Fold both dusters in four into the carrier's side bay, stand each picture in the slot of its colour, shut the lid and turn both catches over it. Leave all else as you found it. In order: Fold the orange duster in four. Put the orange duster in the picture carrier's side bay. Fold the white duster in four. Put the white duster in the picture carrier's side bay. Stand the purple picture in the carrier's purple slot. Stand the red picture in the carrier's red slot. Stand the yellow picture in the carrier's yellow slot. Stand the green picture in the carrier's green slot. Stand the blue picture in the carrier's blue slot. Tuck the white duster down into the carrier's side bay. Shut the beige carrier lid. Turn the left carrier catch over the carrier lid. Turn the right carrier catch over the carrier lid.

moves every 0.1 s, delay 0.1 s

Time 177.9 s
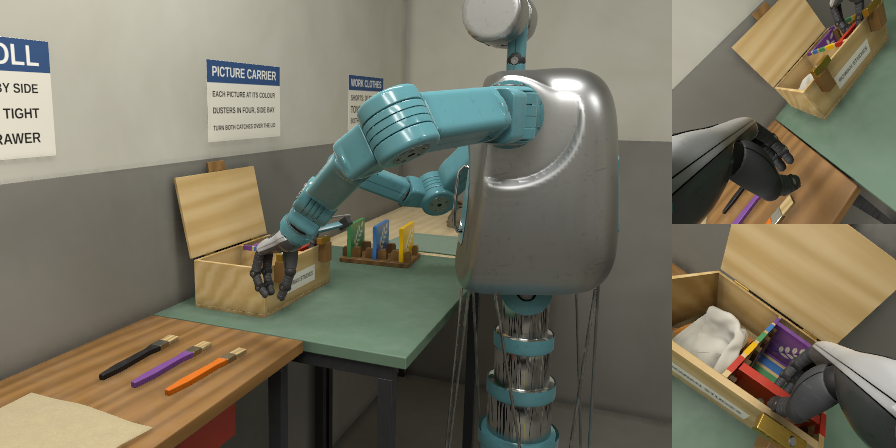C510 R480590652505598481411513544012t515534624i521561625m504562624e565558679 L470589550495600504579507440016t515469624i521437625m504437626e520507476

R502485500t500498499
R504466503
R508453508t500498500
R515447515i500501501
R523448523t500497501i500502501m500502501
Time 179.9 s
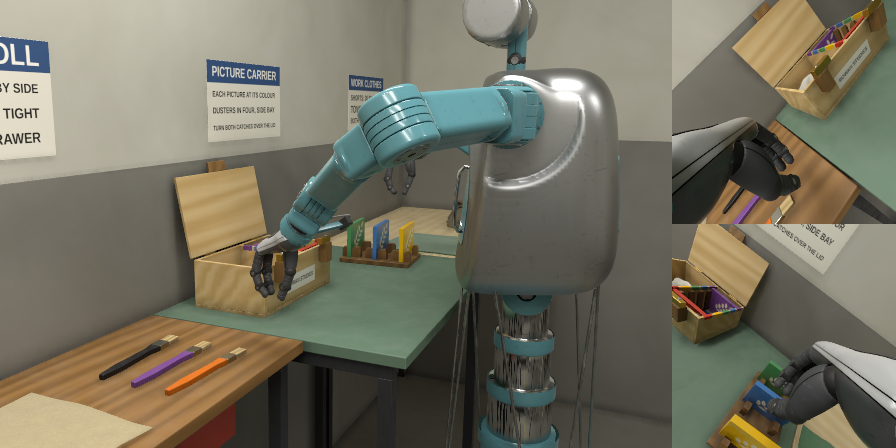C510 R546563718492599488407497536016t515531625i521563625m504563626e632549702 L470589550495600504579507440016t515469624i521437625m504437626e520507476

R514550514501500500500
R506536506
R502517502
R501505501
hold
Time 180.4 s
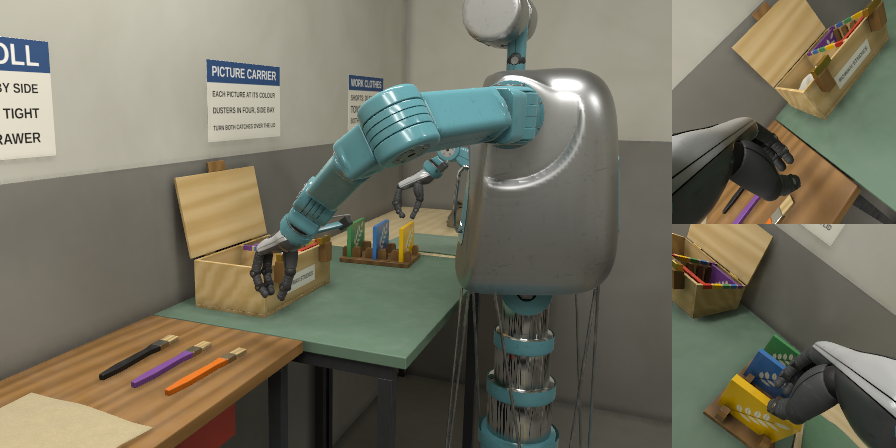C510 R551580723492599488407497536016t515531625i521563625m504563626e639556691 L470589550495600504579507440016t515469624i521437625m504437626e520507476

hold
hold
R496510489
R493520481
R494522485
R498517495
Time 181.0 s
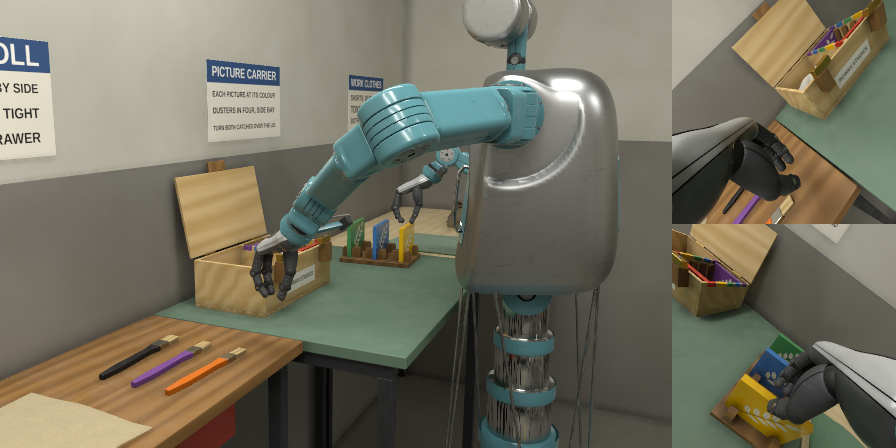C510 R550583720492599488407497536016t515531625i521563625m504563626e639558689 L470589551495600504579507440016t515469624i521437625m504437626e520507476

R500510500
hold
hold
Rt500504500i500497500m500497500
Rt500503500i500499500m500499500
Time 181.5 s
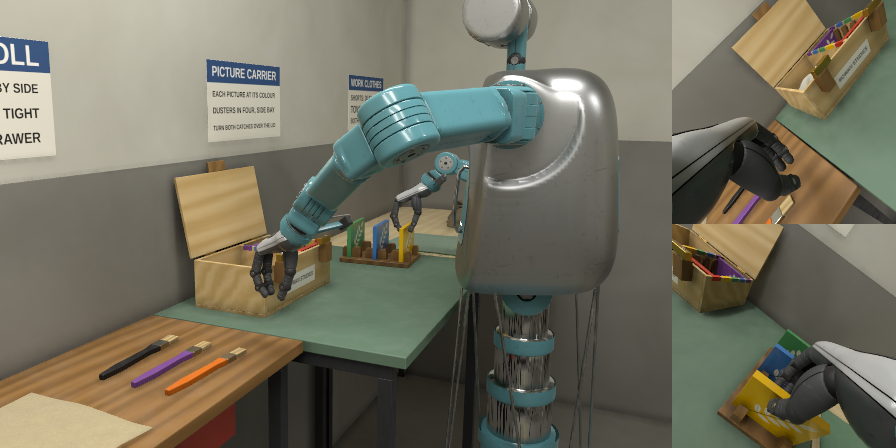C510 R549589718492599488407497536016t515531625i521563625m504563626e639560687 L470589550495600504579507440016t515469624i521437625m504437626e520507476

Rt501508498i500496499m500497499
Rt500503500i500497500m500497500
Rt500505498i500497499m500498499
Rt501510497i500494498m501496499
Rt501514495i500492497m501496498
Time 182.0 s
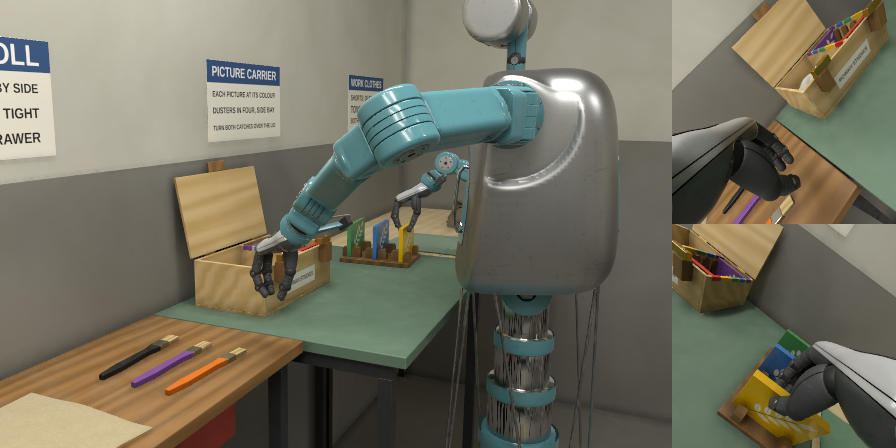C510 R549589718492599488407497536009t515535624i521559625m504560625e639560687 L470589550495600504579507440016t515469624i521437625m504437626e520507476

hold
Rm500495498
hold
hold
R500483500
R500465500
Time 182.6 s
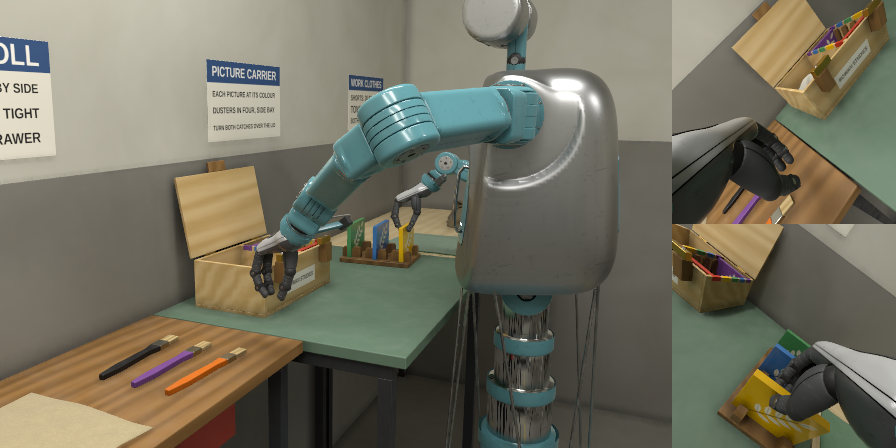C510 R549589718492599488407497536007t515537624i521559625m504559625e639560687 L470589550495600504579507440016t515469624i521437625m504437626e520507476

R500452500
R499448499
R495447496
R489451491
R473465478t501511496m500496498
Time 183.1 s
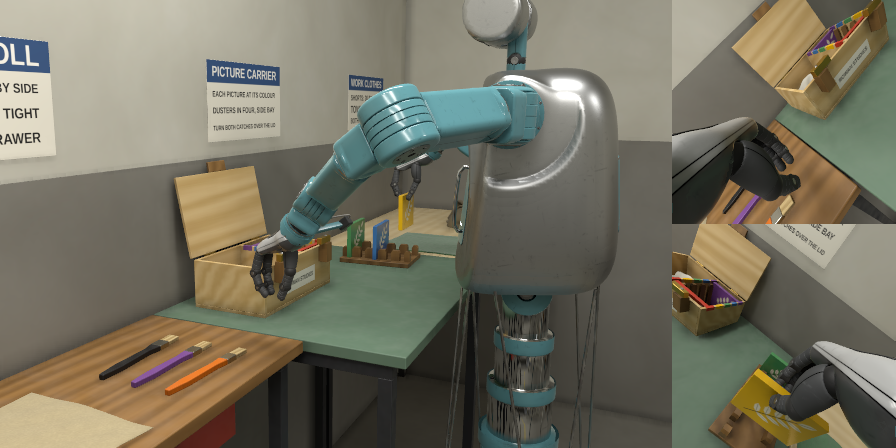C510 R548563717492599489407497536007t515537624i521559625m504559625e636553697 L470589550495600504579507440016t515469624i521437625m504437626e520507476

R458480466499501500500
R451488460e460478528
R452490460500501501500t501512496e453481522
R453492461500501501500e446491513
R453495462500502501500e438504501
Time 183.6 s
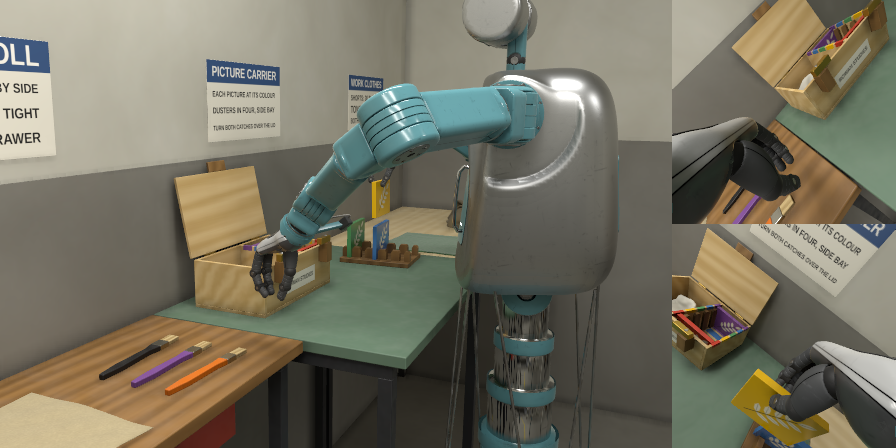C510 R529554701493599488407497537007t515537624i521559625m504559625e618541712 L470589550495600504580507440016t515469624i521437625m504437626e520507476

R451498460e433514488
R449500458499501501500
R449503457
R449507457500501501500
R449511458
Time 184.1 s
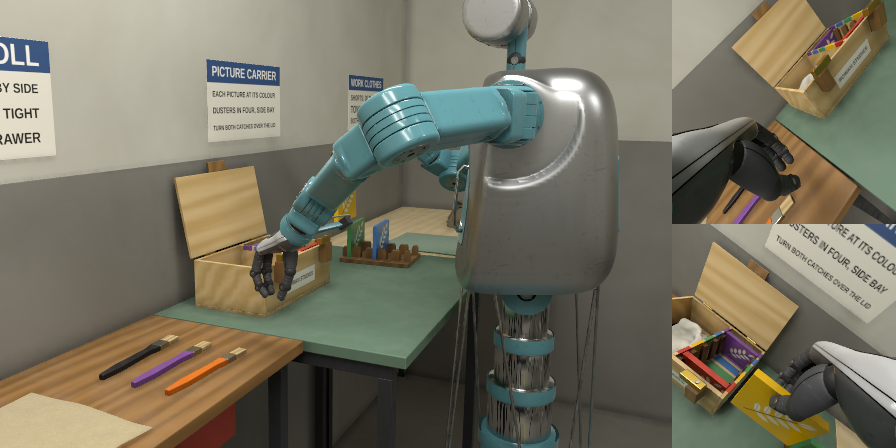C510 R503553680492599488408498540007t515537624i521559625m504559625e584546705 L470589550495600504580507440016t515469624i521437625m504437626e520507476

R450513458500501501500
R452514460500501501500
R454514462500501501500
R466511472500501501500
R483506485
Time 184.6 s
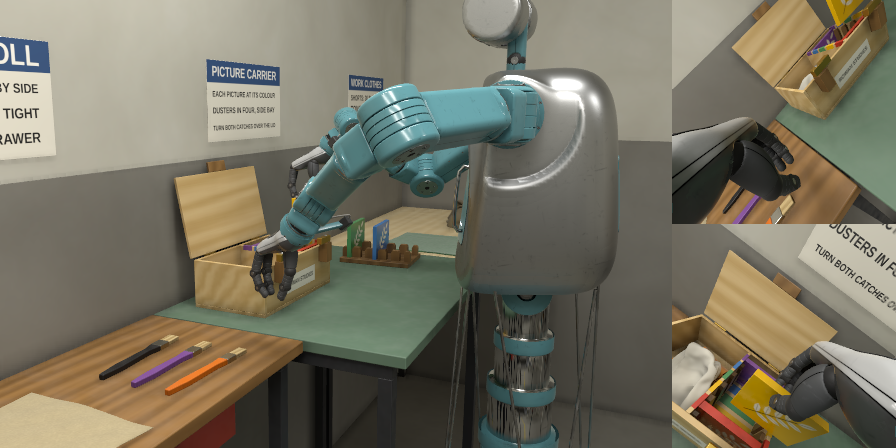C510 R475560657492599488409498542007t515537624i521559625m504559625e559547687 L470589550495600504580507440016t515469624i521437625m504437626e520507476

R495502496
R499501500
hold
hold
hold
